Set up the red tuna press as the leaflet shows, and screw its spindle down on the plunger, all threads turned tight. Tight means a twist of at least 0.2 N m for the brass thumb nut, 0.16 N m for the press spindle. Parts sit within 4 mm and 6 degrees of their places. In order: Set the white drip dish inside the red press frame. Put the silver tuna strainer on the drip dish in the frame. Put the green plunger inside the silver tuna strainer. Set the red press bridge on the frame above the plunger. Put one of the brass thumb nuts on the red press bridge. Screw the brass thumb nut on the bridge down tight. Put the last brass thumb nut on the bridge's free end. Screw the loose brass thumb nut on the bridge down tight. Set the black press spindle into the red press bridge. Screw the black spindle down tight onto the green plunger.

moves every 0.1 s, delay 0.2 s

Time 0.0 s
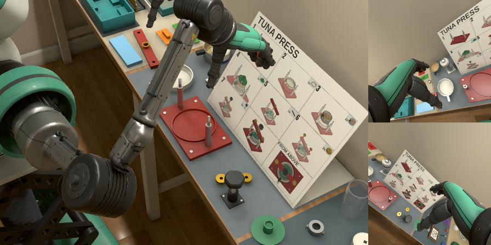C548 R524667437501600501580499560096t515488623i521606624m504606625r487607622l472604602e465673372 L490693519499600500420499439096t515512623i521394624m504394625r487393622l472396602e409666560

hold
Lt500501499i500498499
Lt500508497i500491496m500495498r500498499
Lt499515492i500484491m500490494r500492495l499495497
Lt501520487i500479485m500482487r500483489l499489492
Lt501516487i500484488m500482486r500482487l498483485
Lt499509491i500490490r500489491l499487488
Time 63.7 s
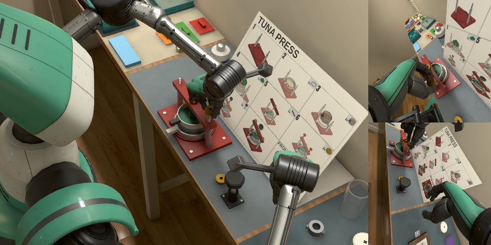C548 R548721403500600500523500597034t515522624i523571626m506571625r490540566l479539560e513707311 L516726467500600500537500407019t516471624i524437625m505437625r490457556l478459551e460665495

L499501500
L498503500
L498505501e499498500
L498505502e498495499
L498504501
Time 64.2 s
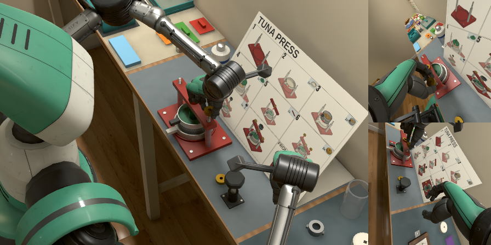C548 R548721403500600500523500597034t515522624i523571626m506571625r490540566l479539560e513707311 L515727467500600500537500407019t516471624i524437625m505437625r490457556l478459551e460665495

L498505500
L499505500
L499506501t501476492i498513495e500497498
L499505501
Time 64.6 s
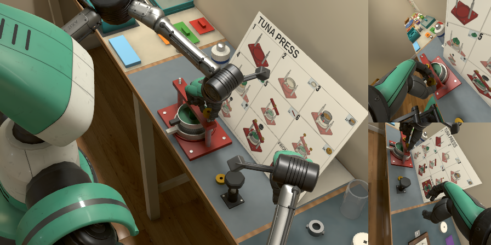C548 R548721403500600500523500597034t515522624i523571626m506571625r490540566l479539560e513708311 L515730467500600500537500407019t516471624i524437625m505437625r490457556l478459551e460664495

L499505500
L499507500
L499507501e501499498
L499506500e501499498
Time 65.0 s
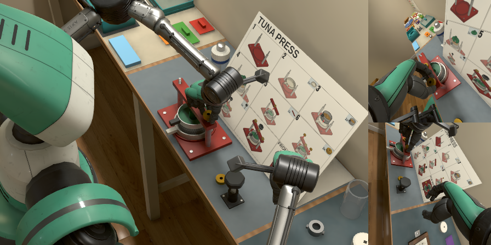C548 R548721403500600500523500597034t515522624i523571626m506571625r490540566l479539560e513708311 L515732467500600500537500407019t515472624i524438625m505437625r490457556l478459551e460664494

L498505500e500500500
L498506500t502474491
L499499500
hold
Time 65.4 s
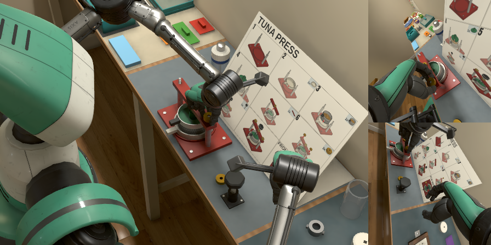C548 R548720403500600500523500597034t515522624i523571626m506571625r490540566l479539560e513707311 L515733467501600501537500407019t515472624i524439625m505438624r490457556l478459551e460663494

hold
hold
hold
hold
L498500500500510500500e495490499
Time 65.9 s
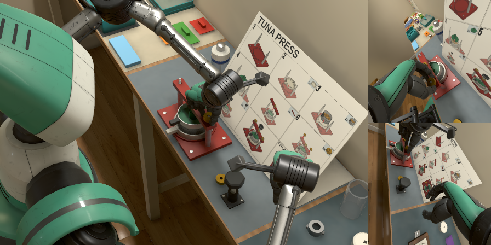C548 R548721403500600500523500597034t515522624i523571626m506571625r490540566l479539560e513708311 L515733467500600500537500407019t515472624i524438625m505438624r490457556l478459551e460663494

L498500500500521500500e489484502
L499500500500537500500
L499500500500551500500t500473490m501509496
L499500500500557500500
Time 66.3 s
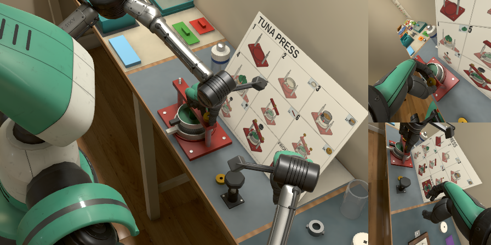C548 R548721403500600500523500597034t515522624i523571626m506571625r490540566l479539560e513708311 L515733467500600500508500400019t516472624i524438625m505438624r490457556l478459551e456659495

L499500500500558500500
L499500500500559500500e456507536
L498500499500559500500
L498500499500558500500e455518531
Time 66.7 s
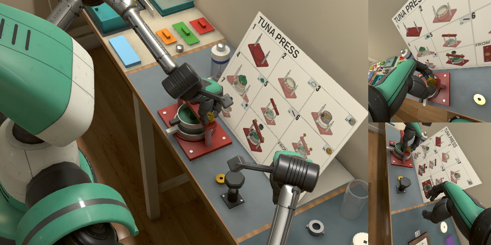C548 R548721403500600500523500597034t515522624i523571626m506571625r490540566l479539560e513708311 L515733467500600500431499428019t515471624i524438625m507437625r490457556l478459551e441660509

L498500499500556500500t502474490i497514495m499512495
L498500500500551499500t503473490m499513495e468518518
L499500500499546499500i497515495m499514495
L499499500499544499500
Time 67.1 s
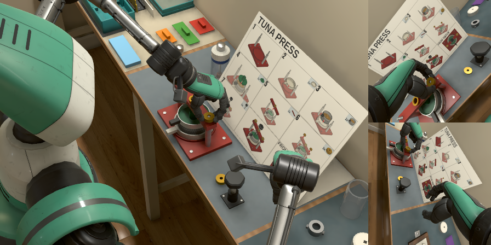C548 R548721404500600500523500597034t515522624i523571626m506571625r490540566l479539560e513708311 L515733467499600500400499500019t514470624i524437625m506436625r490457556l478459551e425667520

L499499500500543499500
L499499500500542499500e505529507
L500499499500544500500e514541505
L499499500500549500500t503475491i498514495m500512495e523540500
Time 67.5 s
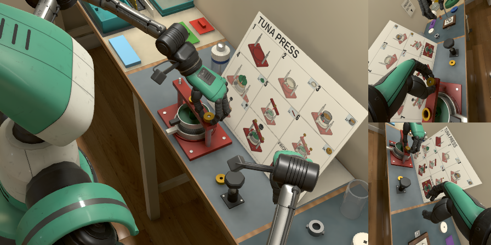C548 R548721404500600500523500597034t515522624i523571626m506571625r490540566l479539560e513708311 L514733467500600501419499559019t514471624i523438625m506436625r490457556l478459551e423676523

L499500500500554500500t503476491i498512495
L499500500500557500500t503477492i498512496m500511496
L499499500500558500500
L499499500500558500500t503476492e545502475
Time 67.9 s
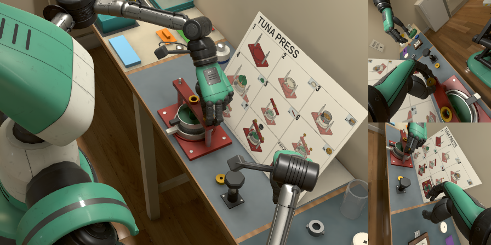C548 R548721404500600500523500597034t515522624i523571626m506571625r490540566l479539560e513708311 L514733467500600500483500599019t514471624i523438625m506437625r490457556l478459551e436689521

L499500500501558500500e545493470
L499500500502558500500
L499500500502558500500t503477492i499511496m500509496e535490467
L499500500502558500500e529475467
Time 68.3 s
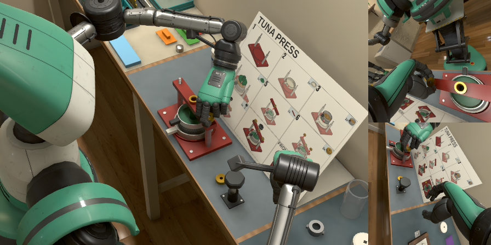C548 R548721404500600500523500597034t515522624i523571626m506571625r490540566l479539560e513708311 L514733467500600499563501578019t515472624i523438625m506437625r490457556l478459551e454689509

L499500500502559499500t502477493i498510497e523462467
L499500501502558499500t501476492e514461471
L499500501502549500500t500475491i498511496e508469477
L499500501502528500500
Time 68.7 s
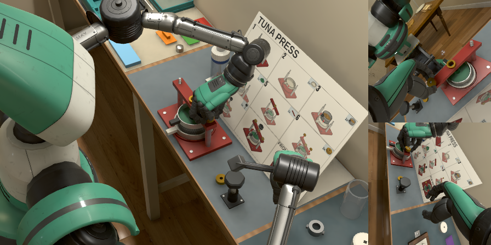C548 R548721404500600500523500597034t515522624i523571626m506571625r490540566l479539560e513708311 L514733467500600498600500504019t517472624i523438625m506438625r490457556l478459551e464676496

hold
Lt500474491
Li497512496
L499499500500500500500m499509497
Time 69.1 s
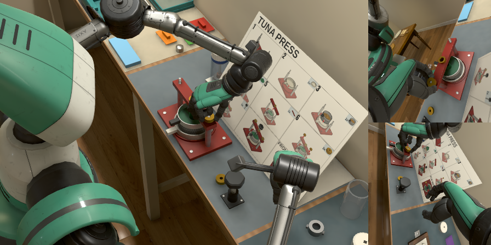C548 R548721404500600500523500597034t515522624i523571626m506571625r490540566l479539560e513708311 L514733467499600499598500479019t517472624i524438625m507438624r490457556l478459551e465672493

Lt499474491i498512496
hold
hold
L499500500502499499500t499481494i498509497m500506497
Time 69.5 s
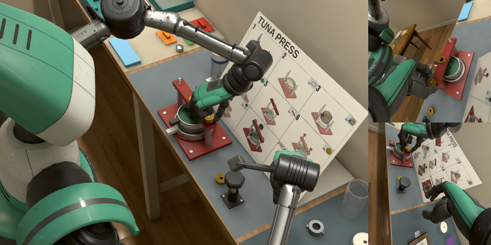C548 R548721404500600500523500597034t515522624i523571626m506571625r490540566l479539560e513708311 L514733467499600498598501479019t517472624i524438625m506438625r490457556l478459551e465673493

L499500501502498499500t500494499i499503499m500502499
L499500501502497499500t500501500i500499500m500499500
L499500501501492499500t500501500i500499500m500499500
L499500500501472499500t500501500i500498500m500498500
L500500501501452499500t500501500i500497500m500497500e491505515
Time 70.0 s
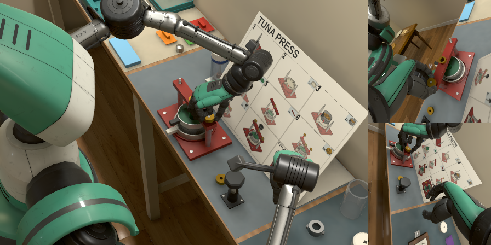C548 R548721403500600500523500597034t515522624i523571626m506571625r490540566l479539560e513708311 L514733467499600499598501482022t517474625i524437625m506437625r490457556l478459551e465673493

L501500502500442500500t500504499i500494500m500494500r500501502l500501501e484501521
L501500502500440500500t499503499r500501504l500501503
L500499501500440500500t499501500r500502507l501502506e467498533
L499499501500440499500m500498500e460501537
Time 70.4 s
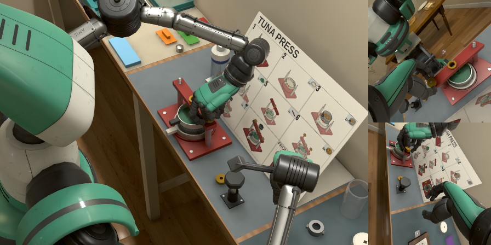C548 R548721403500600500523500597034t515522624i523571626m506571625r490540566l479539560e513708311 L515733467500600500587500549030t516477624i524432625m506432625r490458557l478459551e459675501

L499499501499439499500r500500504l500500503
L499499501499439499500r500500502l500500503
L500499501499440499500t499499500r500500502l500500502e450489524
L500499500499441499500r500500502
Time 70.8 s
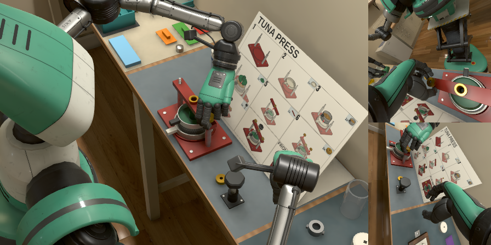C548 R548721403500600500523500597034t515522624i523571626m506571625r490540566l479539560e513708311 L514733467500600500518500598033t516478625i524430625m506429625r490459563l478461557e442675515

L499499500499445499500r500500502l500500501e461476507
L499499500500449499500
L500499500500456499500
L500499499499465499500e490460482
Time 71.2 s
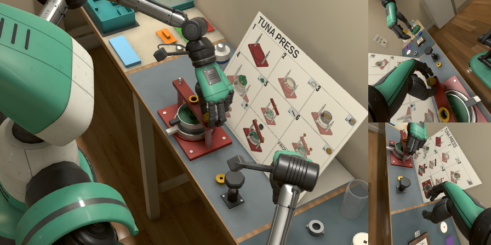C548 R548721403500600500523500597034t515522624i523571626m506571625r490540566l479539560e513708311 L514733468499600500439499579032t515477625i524430625m506429625r490459566l478461559e426664519

L499500499499471500500l501500500
L499500500500472500500
L499500500501472500500e504463468
L499499500500471500500e504477477
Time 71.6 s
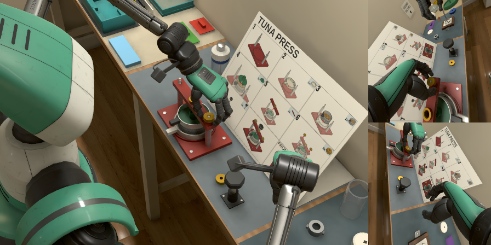C548 R548721404500600500523500597034t515522624i523571626m506571625r490540566l479539560e513708311 L514733467500600499408500539032t515477625i524430625m506429625r490459566l479461560e424647509

L500500500499470500500e506491488
L501499500500469500500e509501498
L500500500500464501500e515511505
L501500500500454500500e526520507
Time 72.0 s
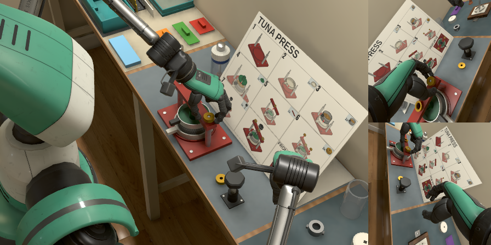C548 R548721403500600500523500597034t515522624i523571626m506571625r490540566l479539560e513708311 L514733467500600500400500498032t515477625i524430625m506429625r490459566l479461560e426642503

L501500500500445500500e538520499
L501499500500441500500
L500499499500440500500
L499501498500440500500e541501464
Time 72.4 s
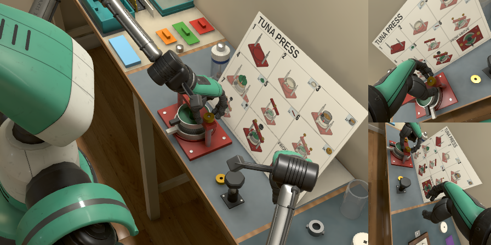C548 R548720404500600500523500597034t515522624i523571626m506571625r490540566l479539560e513708311 L515733468500600500425500433032t515477625i524430625m506429625r490459566l479461560e440648501

L500500499500440501500
L500500500499440501500e535521480
L500501499499440501500
L499502500499440501500e523518485
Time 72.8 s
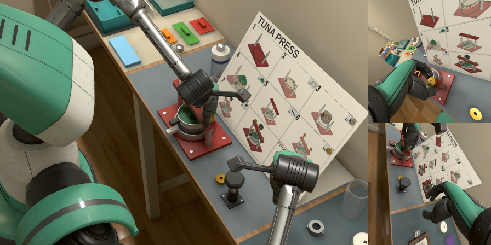C548 R548721403500600500523500597034t515522624i523571626m506571625r490540566l479539560e513708311 L515733467501600500504500400032t515477625i524430625m506429625r490459566l479461560e456651489

L500500499499450500500
L500499499500473500500
L499500500500492500500
L499500500500499500500
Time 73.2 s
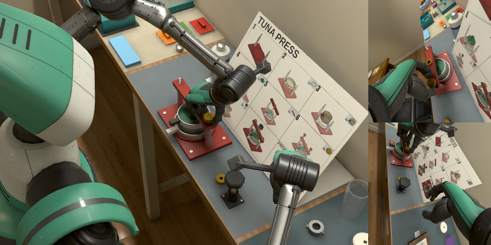C548 R548721403500600500523500597034t515522624i523571626m506571625r490540566l479539560e513708311 L515733467500600500573500431032t515477625i524430625m506429625r490459566l479461560e463658485

hold
Lt500495500i500504500m501504500
L500500500500501500500i500505500
Lt500495500i500505500m500504500
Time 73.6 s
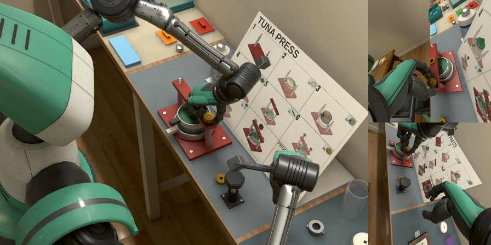C548 R548721403500600500523500597034t515522624i523571626m506571625r490540566l479539560e513708311 L514733467500600500574500433030t515476625i524431625m506430625r490459566l479461560e463658485

L500499500500501500500t500500499i500504500m500505500
L500499501500501500500t501493498i499502499m500502499r500500499
L500500501500503500500t502481494i498507497m500506497r500500497l500500498
L499500500500513500500t503469489i498512496m499511495e496494500
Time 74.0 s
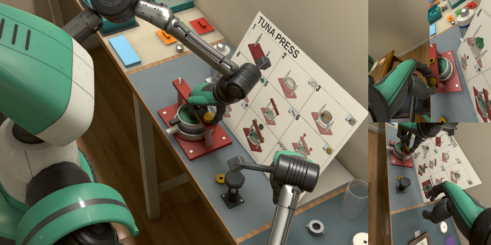C548 R548721403500600500523500597034t515522624i523571626m506571625r490540566l479539560e513708311 L515733467500600500573500432023t515474624i524436625m506435625r490459566l479461560e463658485

L499499500500534500500t504466486i498514495m499513494r500500497l501500497
L499499501500552500500i498515495m499514494r500500497e481483511
L499499501500559500500t503468487r500500497l501500498
L499499502500560500500t503470488m500513495r500500497l500500498e471485523
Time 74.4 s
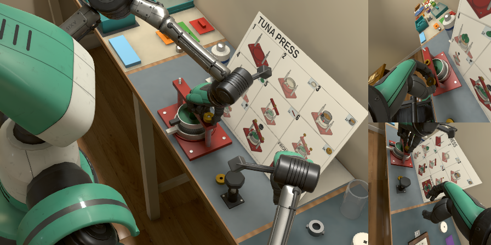C548 R548721403500600500523500597034t515522624i523571626m506571625r490540566l479539560e513708311 L515733467500600500537500407019t515470624i524437625m506436624r490460562l479461556e459653487

L499499502500560500500t502472489i498514496m500511496r500500497l500500498
L499499501501560499500t502474490i498512496m500509496l500500498e462495533
L499500501501560499500t501477492i498510497m500508497r500499497l500499498
L499500501500560500500t500480493i499509497m500507497l500499498e455510539
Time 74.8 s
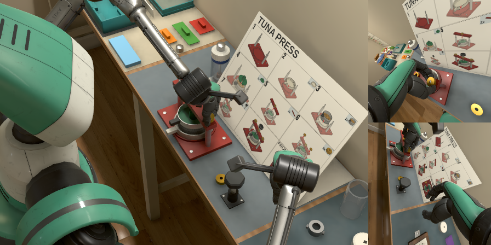C548 R548721403500600500523500597034t515522624i523571626m506571625r490540566l479539560e513708311 L515733467500600500452500412019t515471624i524437625m506437624r490460559l479461554e445649498

L499499501500560500500t500482494i499508497m500506497
L499499500500557499500t500483495m500506498r499499499l500499499e459520532
L499499500500550499500t500482494i498509497m500507497
L500499500500543499500t500478493i498511497m500510497r499499499l500499499
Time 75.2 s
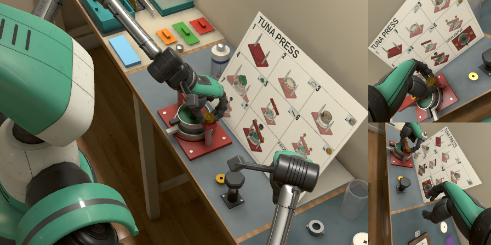C548 R548721404500600500523500597034t515522624i523571626m506571625r490540566l479539560e513708311 L515733467499600500402499479020t515470624i524436625m506436624r490459557l479459552e428655513

L500499500499540499500t501478492i498512496m500511495r500498499
L501498500499540499500t501476492i498513496m500512495e493537518
L501498500500540499500r500499500e501547517
Re500501500 L501498501500542499500e508549512
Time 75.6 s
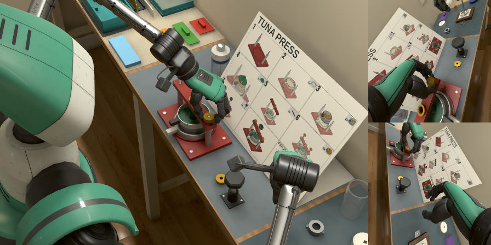C548 R548721403500600500523500597034t515522624i523571626m506571625r490540566l479539560e513708311 L514733467499600500408499539019t514470624i524437625m506436624r490457556l478458551e422666520

L501499501500546500500t502477492i499511497m500510496e517543505
L501499501500551500500
L501499500500555500500t502479493i498511497m500509496
L500499500500558500500t501481494i498510497m500509497
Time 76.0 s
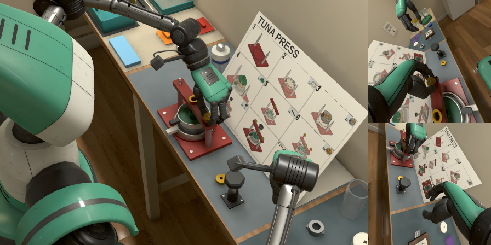C548 R548720403500600500523500597034t515522624i523571626m506571625r490540566l479539560e513708311 L514734467500600500452499588019t514470624i525436625m506436625r490457556l478458551e429684523

L500499500500560500500t501482494i498509497m500508497e549507476
L500499499501561500500t501483495e550500470
L500499499501560500500t501484495e547494466
L500499499501560500500i498508497
